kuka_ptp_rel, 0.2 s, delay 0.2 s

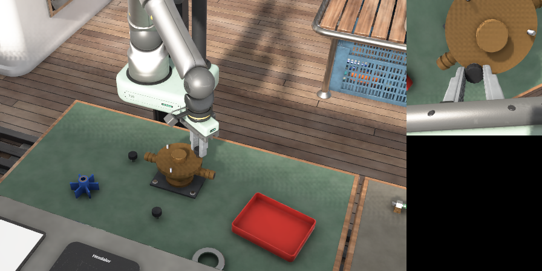R joints -22 30 26 95 -15 59 -98, 441 355 113, 0 0 -100, -49 -87 0, 25. Torso joints 342. Camera 1408 740 1081, -70 -27 -66, -37 93 1

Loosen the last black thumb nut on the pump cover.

PTP_REL {A1 3.74, A2 1.30, A3 5.52, A4 0.04, A5 -3.59, A6 0.90, A7 -21.12}
GRIP(0.0)
